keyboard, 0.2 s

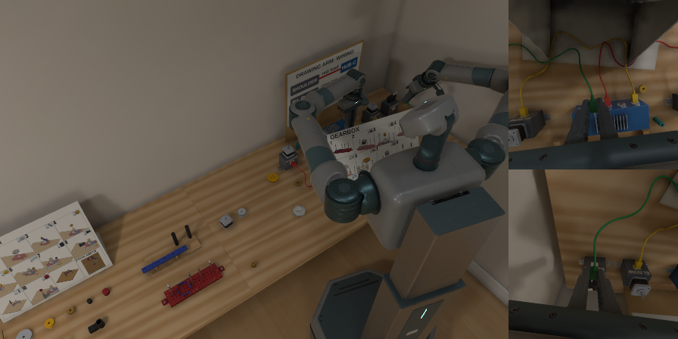R 663 1299 1562, -20 90 39, -89 0 -46, 16. L 361 1298 1390, 2 100 -3, -84 0 -55, 16. Base. Camera 1435, -5 75 66, 100 6 0

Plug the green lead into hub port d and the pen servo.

R> a1 f31 q2 x16 L> f31 x16
